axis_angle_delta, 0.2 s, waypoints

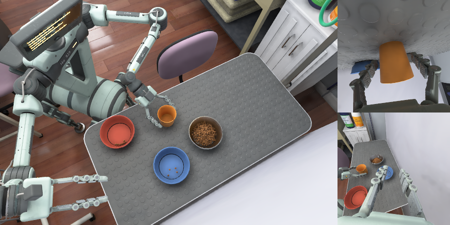R 568 -435 1204, 74 44 -51, 43 -89 -15, 36. L 609 -69 872, 80 -21 -56, 26 97 0, 95. Camera 734 -392 1779, -13 35 -93, 93 37 1

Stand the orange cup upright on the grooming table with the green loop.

right position: 0.0 0.0 0.0
left position: -0.1 0.0 0.1; gripper: 9.8
